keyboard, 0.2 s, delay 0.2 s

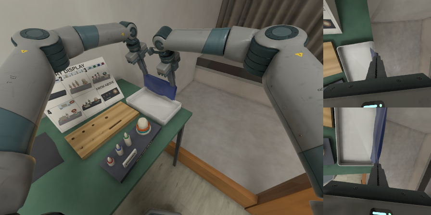R 63 373 596, 21 94 27, 58 -34 74, 2. L -105 369 724, 20 94 27, 57 -34 75, 2. Base. Head 7 43. Camera 567, 0 68 73, 100 0 0

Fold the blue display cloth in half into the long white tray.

R> f13 L> f14
